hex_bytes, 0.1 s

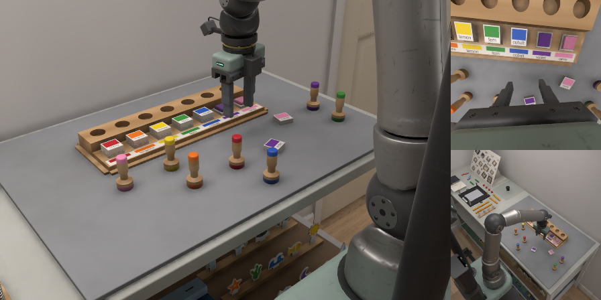R 22 429 901, -1 100 1, 65 0 76, 54. Camera 1371, -1 51 86, 100 1 0

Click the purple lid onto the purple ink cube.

6E580E81B7FF8087AC81D
